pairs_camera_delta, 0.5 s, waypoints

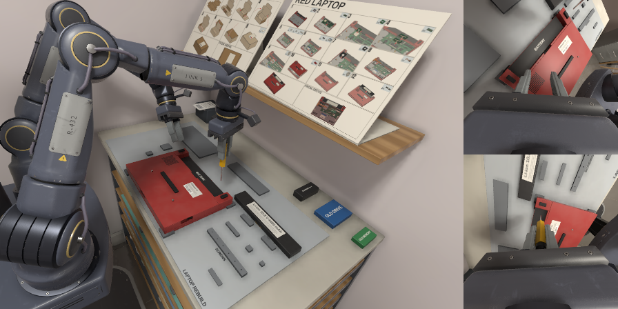R -23 -3 763, -10 83 55, -56 41 -72, 17. L -200 -60 940, 28 96 5, -26 12 -96, 40. Base. Camera 620, 10 -83 -55

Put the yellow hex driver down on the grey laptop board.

R: position x=+20 y=-4 z=+6 rotation rx=+1.1 ry=-8.6 rz=-5.6 grip=-5 | L: position x=+106 y=+36 z=-71 rotation rx=-7.1 ry=+34.0 rz=-16.7 | base forward=+0 left=+0 turn_left=+0.0
